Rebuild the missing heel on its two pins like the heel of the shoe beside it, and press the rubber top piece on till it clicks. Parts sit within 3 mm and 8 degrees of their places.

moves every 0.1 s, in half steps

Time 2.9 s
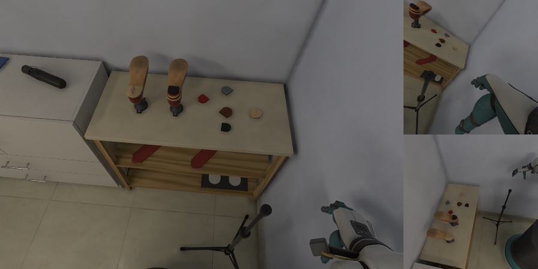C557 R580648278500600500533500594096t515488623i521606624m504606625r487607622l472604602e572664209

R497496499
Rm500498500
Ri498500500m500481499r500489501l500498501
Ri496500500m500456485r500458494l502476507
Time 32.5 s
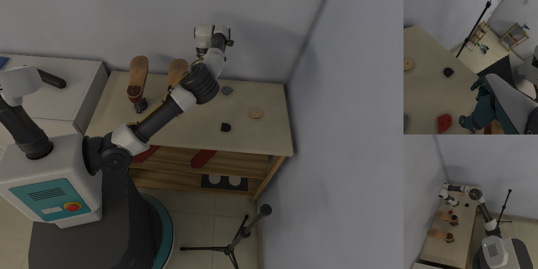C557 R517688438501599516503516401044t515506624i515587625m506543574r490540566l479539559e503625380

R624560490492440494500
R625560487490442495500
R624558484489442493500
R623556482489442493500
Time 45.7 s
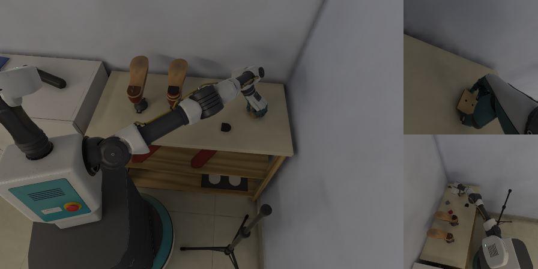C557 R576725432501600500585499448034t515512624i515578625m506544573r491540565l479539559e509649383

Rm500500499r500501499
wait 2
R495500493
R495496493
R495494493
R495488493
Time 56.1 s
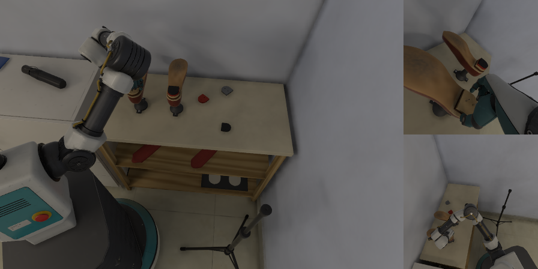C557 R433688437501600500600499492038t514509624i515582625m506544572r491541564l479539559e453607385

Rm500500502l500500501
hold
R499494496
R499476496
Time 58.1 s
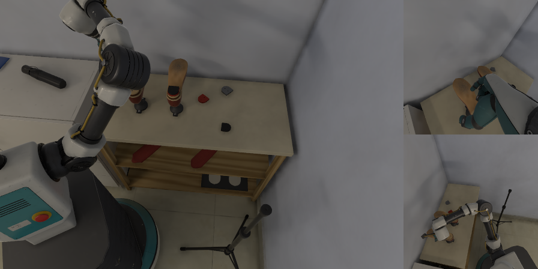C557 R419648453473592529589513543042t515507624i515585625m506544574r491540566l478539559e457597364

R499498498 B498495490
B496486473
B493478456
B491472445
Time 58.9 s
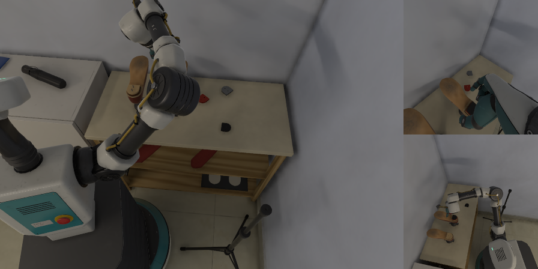C557 R472648440480592534597513521042t515507624i515586625m506544574r491540566l478539559e485597345

hold
hold
hold
hold
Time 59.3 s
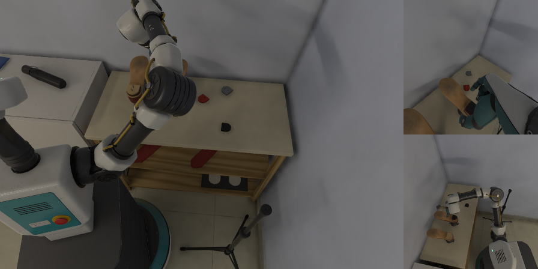C557 R470648440481592534597512521042t515507624i515586625m506544574r491540566l478539559e486597344

hold
hold
hold
hold
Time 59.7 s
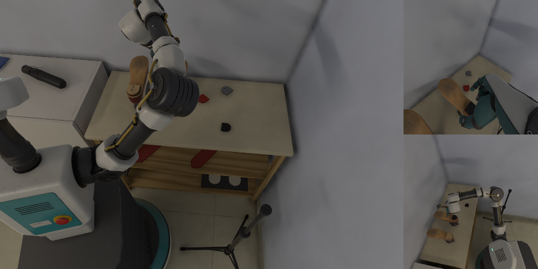C557 R471648439481592534597513521042t515507624i515586625m506544574r491540566l478539559e486598344

hold
hold
R502498499499510504500
R506500500499522509500
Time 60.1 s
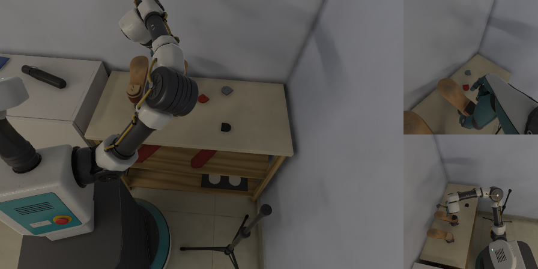C557 R471648440480592535598515516042t515507624i515586625m506544574r491540566l478539559e486597345

R510502503498536513500
R512504504498546518500
R514506504498554520500
R517506505498558520500
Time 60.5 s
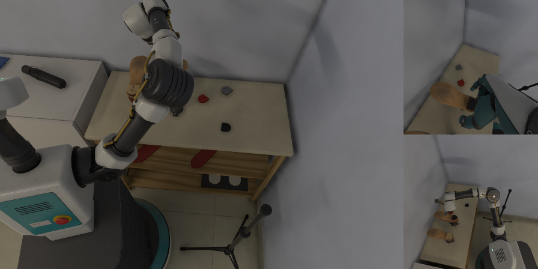C557 R475650441482590540594527482042t515507624i515586625m506544574r491540566l478539559e484597350

R515506505498558520500
R515506505497558520500
R513506506497560520500
R513504508498560518500
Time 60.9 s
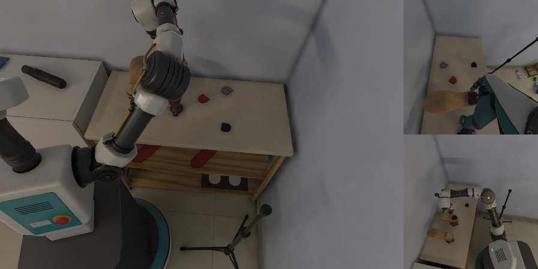C557 R478652443487588545573539444042t515507624i515586625m506544574r491540566l478539559e482598358

R512504509499560515500
R511504507497560516500
R509502507497560516500
R510502509496560514500
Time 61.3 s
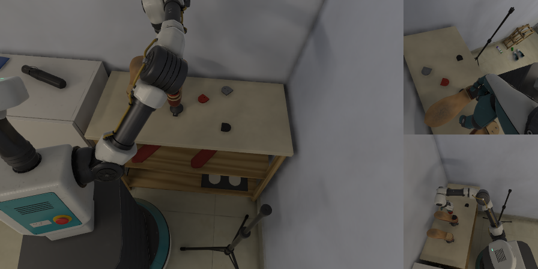C557 R481653446498588547537544418042t515507624i515586625m506544574r491540566l478539559e480600366

R508502512496560512500
R508502512495560510500
R508502510495560510500
R508502510495562510500
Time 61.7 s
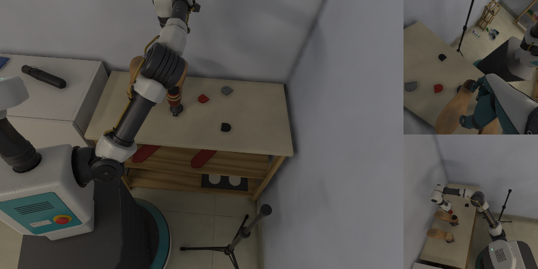C557 R484655448510591541494542409042t515507624i515586625m506544574r491540566l478539559e478604374

R510504509495562510500
R512506509493560511500
R515510507495560515500
R517514505495560517500
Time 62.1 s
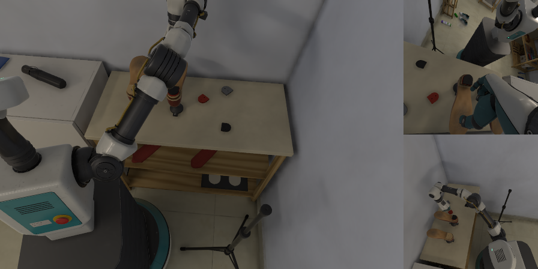C557 R487657450518594530452535420042t515507624i515586625m506544574r491540566l478539559e478611381

R520516502496560518500
R521520499497558520500
R525522499497558520500
R527522499497558522500
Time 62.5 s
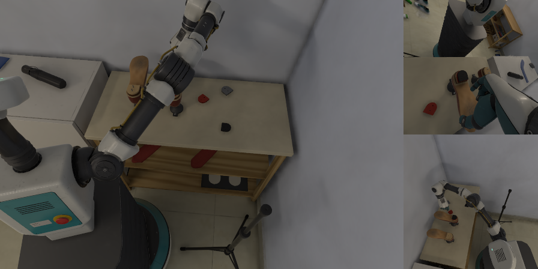C557 R492662451514597520418523447042t515507624i515586625m506544574r491540566l478539559e484619383

R530522500497558522500
R532524499497558520500
R535528502496558518500
R537530504498560518500
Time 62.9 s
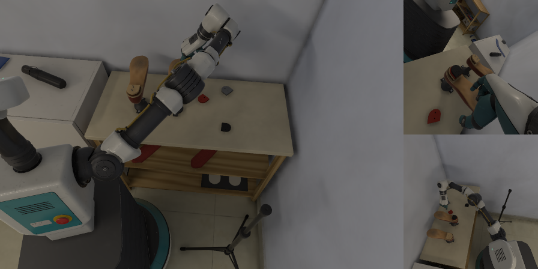C557 R500668451506599512401508486042t515507624i515586625m506544574r491540566l478539559e492627381

R538534506497560516500
R540540505497560516500
R539550509495560515500
R538564512494560513500
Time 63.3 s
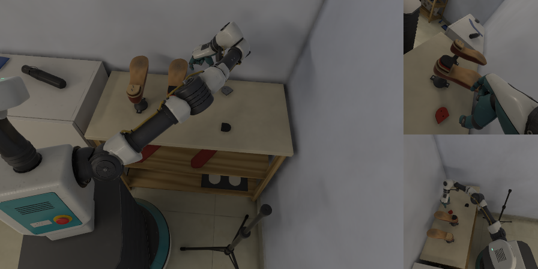C557 R508679454499600507405497530042t515507624i515586625m506544574r491540566l478539559e499634376

R533586514491560510500
R524602513488560508500
R515614512487558507500
R506614511489554504500
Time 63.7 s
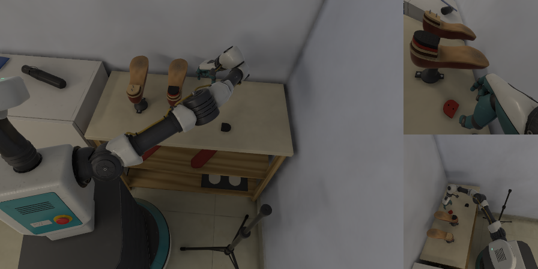C557 R513701457494600499427496568042t515507624i515586625m506544574r491540566l478539559e504643372

R501596508491544503500
R499572504492534501500
R498544501496522499500
R497522497499512498500
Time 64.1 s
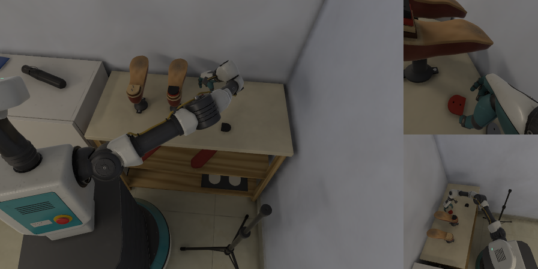C557 R513716459492600495443499582042t515507624i515586625m506544574r491540566l478539559e506648371

hold
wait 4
R496494495
hold
hold
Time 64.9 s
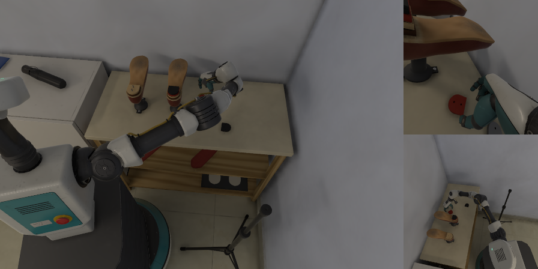C557 R513716458493600496444499583042t515507624i515586625m506544574r491540566l478539559e506648370

hold
R489512487
R481530481
R483536483
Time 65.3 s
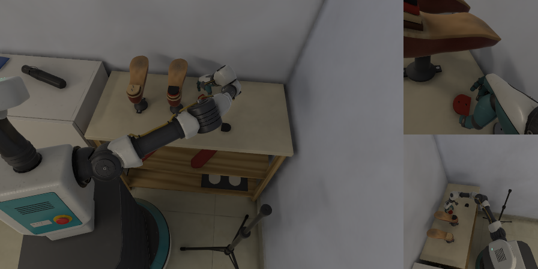C557 R511721457493600496444499583042t515507624i515586625m506544574r491540566l478539559e508650368

R492530488500500500500
R495520493
R497510497
hold
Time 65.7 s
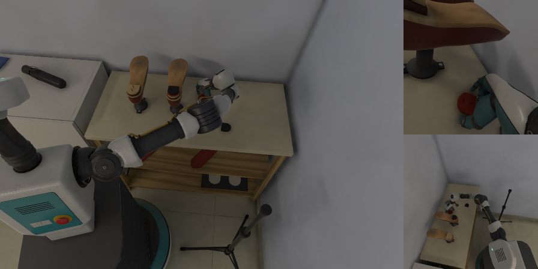C557 R511725456493600496444500583043t514506624i515586625m506544574r491540566l478539559e507651369

R498500494t500501500
Rt501502500
hold
Rt501506500i500495500
hold
Ri500495500
Rt500506500i500495500
Ri500495500
Ri500495500
Rt500505500i500495500
Ri500495500
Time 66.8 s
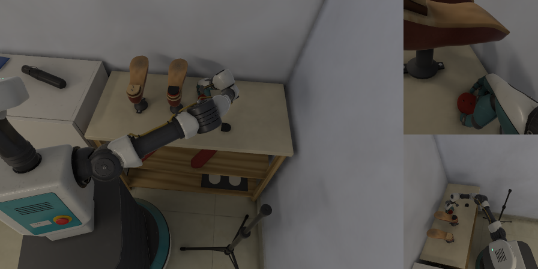C557 R511725456493600496444499583036t515511624i515580625m506544574r491540566l478539559e507651369

Rt500505500i500495500
Rt500500501i500495500
Ri501495500
Ri501494500
Rt501502500i501499500r499500499
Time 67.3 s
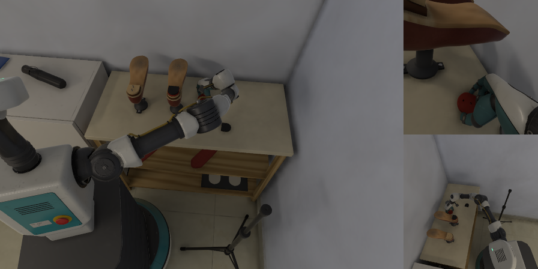C557 R511725456493600496444500583032t515512625i515575626m506544574r491540566l478539559e507651369

Rm500500499l501500499
Rr500501498
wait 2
R498498494
R498496494
R498490494
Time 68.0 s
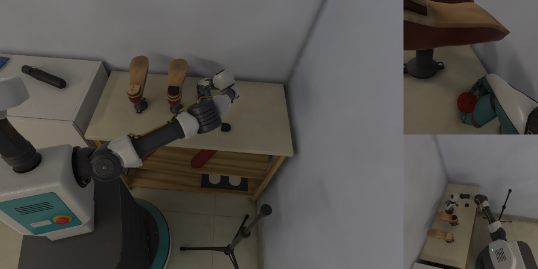C557 R511725456493600495444500583032t515513624i516577626m506544573r490541564l479539559e507651369

R498482494
R496462495501500502500i499499500m500500499
R496440495
R495410491503496508500t500501500
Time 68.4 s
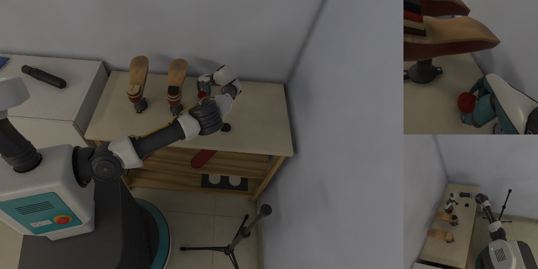C557 R511716456491600496444499583032t515513625i515577626m506544572r490541564l479539559e508650367

R492388490503492514500
R489376487503488516500
R486370484505488515500t500502500i501497500
R478372480507488513500
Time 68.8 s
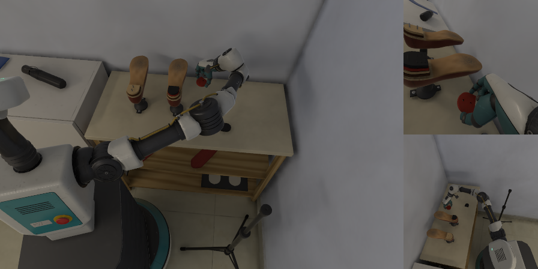C557 R508691454481598499438489578032t515513625i515576626m506544572r490541564l479539559e509646364

R465376479505484513500
R438394480503478509500
R410416481501472504500
R386448483500468500500
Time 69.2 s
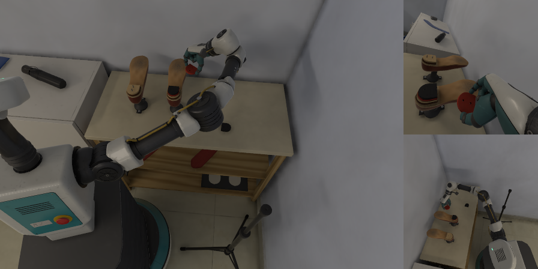C557 R494670451477597497426484566032t515513625i515576626m506544572r490541564l479539558e507638363

R374476487499468496500
R369498489499468492500
R369508489499470492500
R370518487501472491500
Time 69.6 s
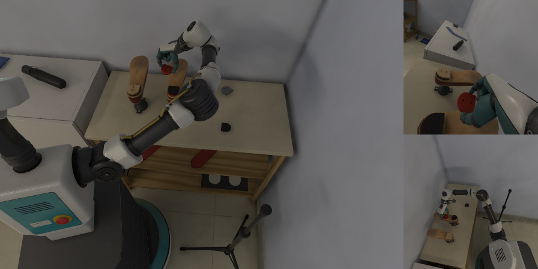C557 R467671449484598491413490547032t515513625i515576626m506544572r490541564l479539558e502628365

R370524487502474489500
R376526485502476489500
R382526485503478490500
R404522485504482492500
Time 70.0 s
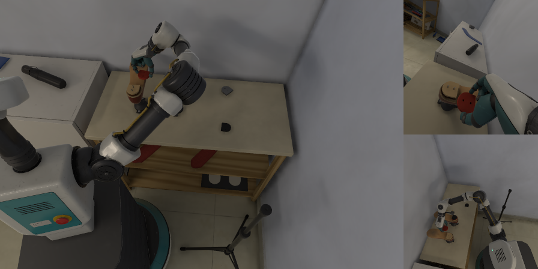C557 R442676446494599491405497531032t515513625i515576626m506544572r490541564l479539558e492616371

R428516488502488495500
R455510493503492497500
R475506494501496497500
R488500496
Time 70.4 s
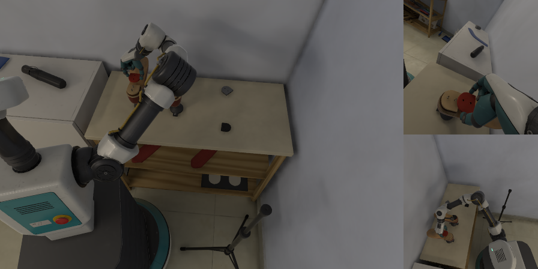C557 R434679445497600491404500526032t515513625i515576626m506544572r490541564l479539558e485611374

R495498498
hold
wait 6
R500498500
hold
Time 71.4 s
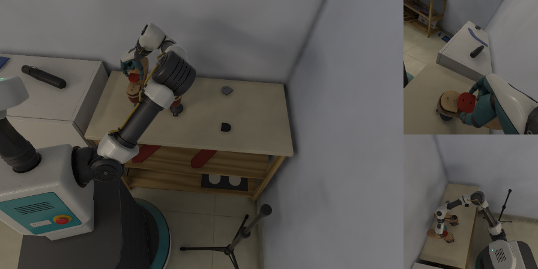C557 R434679445497600491404499526032t515513625i515576626m506544572r490541564l479539558e485611374

hold
R499496496
hold
R498496494
R497496484
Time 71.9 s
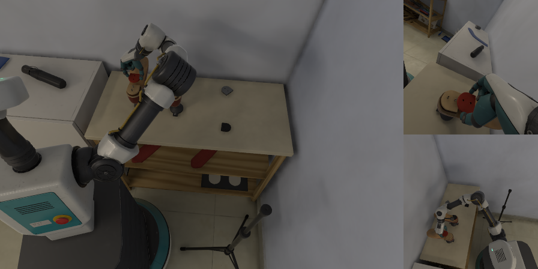C557 R434679445497600491404499526032t515513625i515576626m506544572r490541564l479539558e485611374

R493498475
R492500465502500499500
R490500461502498499500
R490502467
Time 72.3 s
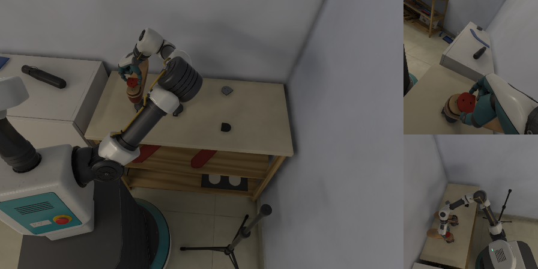C557 R432680438497600492403499526032t515513625i515576626m506544572r490541564l479539558e489612370

R492506477
R496508489
R498508494
R499508496
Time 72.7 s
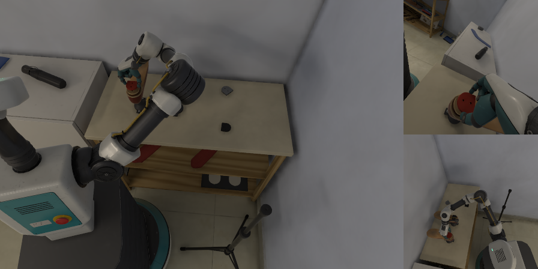C557 R432682436497600492403499526032t515513625i515576626m506544572r490541564l479539558e491614369

R499506496
R499506498
R499504498
R499502498
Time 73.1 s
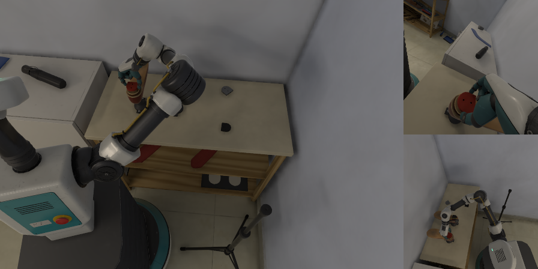C557 R432684436497600492403499526031t515513625i515576626m506544572r490541564l479539558e492615370

hold
hold
hold
R497502497
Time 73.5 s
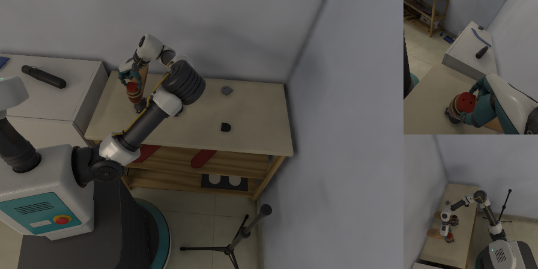C557 R432684436497600492403499526031t515513625i515576626m506544572r490541564l479539558e492615370

R497506497
R499508496
R499506498
hold
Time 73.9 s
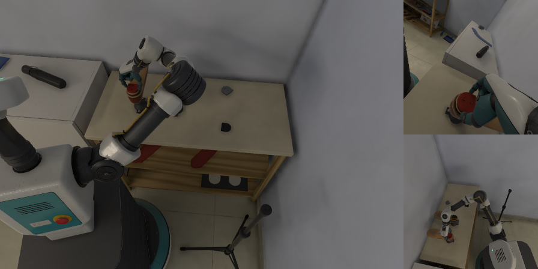C557 R432686436497600492403499526031t515513625i515576626m506544572r490541564l479539558e492616370

hold
hold
R499496496t500501500i500499500
Rt501500500i500499500
Rt500498500i500502500
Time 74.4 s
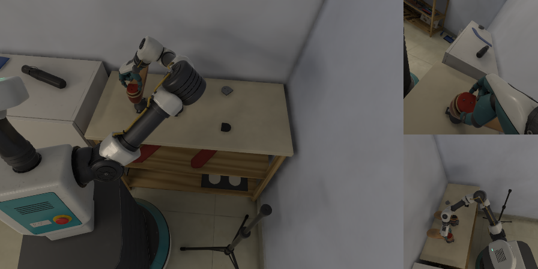C557 R432686436497600492403499526032t515513625i515577626m506544572r490541564l479539558e492616370

Rt500495500i500504500
Rt500494500i500509500m500500501
Rt500498500i500506500r500500501l500500501
Rm500500502
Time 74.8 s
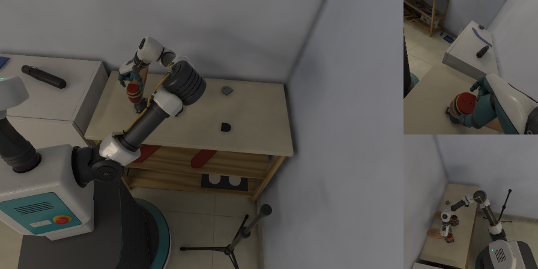C557 R432686436497600492403499526040t515509625i515585626m506544573r490541565l479539559e492616370

hold
R499484498r500500501
R504462501
R528448507501490497500
R565448515502478493500
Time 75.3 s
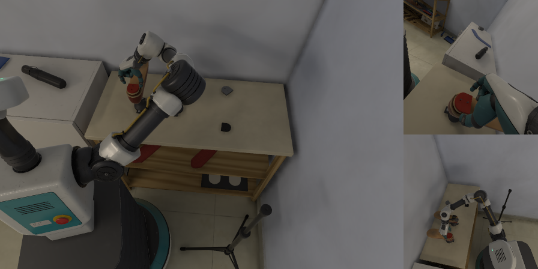C557 R434680437498600492403500523040t515509625i515585626m506544574r490541566l479539559e492614369

R598458525500470489500
R616472529502464487500
R623484529502462487500
R626490527501462485500
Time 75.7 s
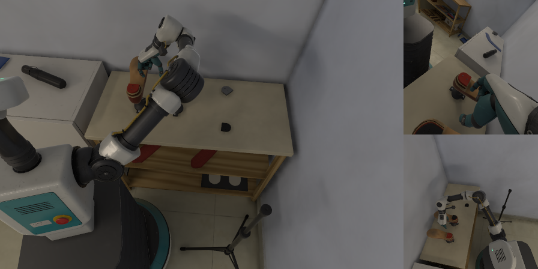C557 R458674443507600494400507499040t515509625i515585626m506544574r490541566l479539559e490616373

R627498523501462485500
R628504518503460484500
R629514511501458485500
R629524505501458485500
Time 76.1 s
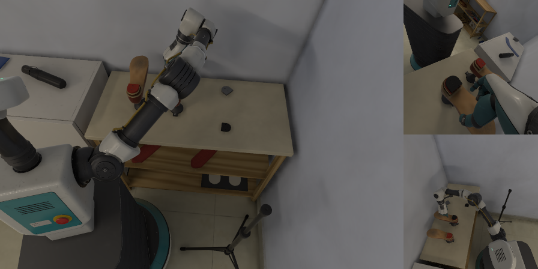C557 R485675448518598499405517472040t515509625i515585626m506544574r490541566l479539559e488622382

R622542491497454486500
R609562472494452489500
R596576453490452495500
R584578438487452500500
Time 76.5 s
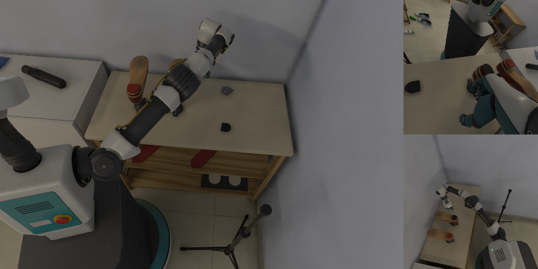C557 R509688444523597503421520442040t515509625i515585626m506544574r490541566l479539559e489633387

R577578424487452505500
R572576415486452509500
R568572410487454511500
R565568409488458513500
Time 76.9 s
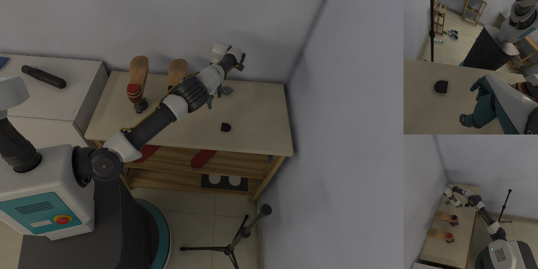C557 R525704427516599501445509417040t515509625i515585626m506544574r490541566l479539559e498640381

R555558417489462512500
R542546432491470510500
R528530452494478506500
R515516471494488502500
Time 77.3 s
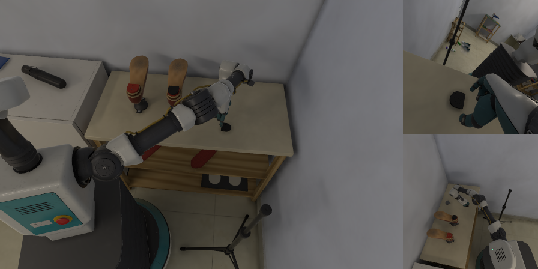C557 R534715414508600497464500407040t515509625i515585626m506544574r490541566l479539559e504645373

R505506483498494501500
hold
R498496494500500500500
hold
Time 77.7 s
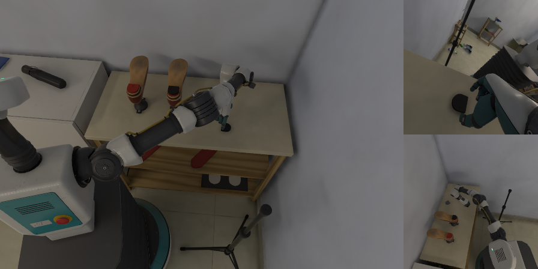C557 R535716412508600497467499406040t515509625i515585626m506544574r490541566l479539559e505646373

hold
R502514489
R509530484
R509536484500502500500
